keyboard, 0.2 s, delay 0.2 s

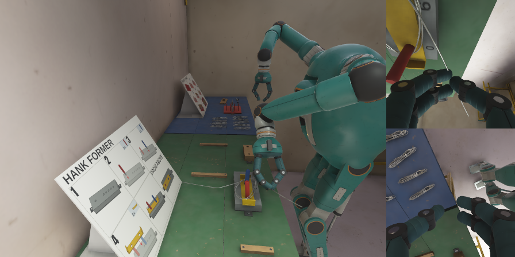R 380 304 1344, 0 100 0, 88 0 -47, 16, tips 0 -17 145, 12 16 147, -12 16 147. L 221 413 631, -5 79 -61, 100 -1 -8, 0, tips 0 7 144, 12 -6 144, -12 -4 143. Base. Camera 494, -1 33 94, 100 3 0

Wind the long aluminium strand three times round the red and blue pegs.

L> a1 s1 e1
